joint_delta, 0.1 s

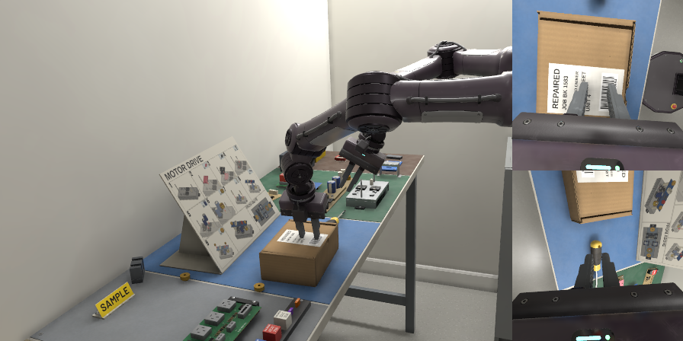R joints 92 45 -99 113 -70 -27 64, 529 -154 172, 47 1 -88, 88 0 47, 12. L joints 93 10 -120 63 -46 25 62, 592 -5 88, 1 -34 -94, -100 0 -1, 28. Torso joints 844. Base. Camera 210 1130 616, 40 -87 -28, -92 -39 -8

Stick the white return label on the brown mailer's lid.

R500499500497501501498500 L496496497492500504498500 B500500500
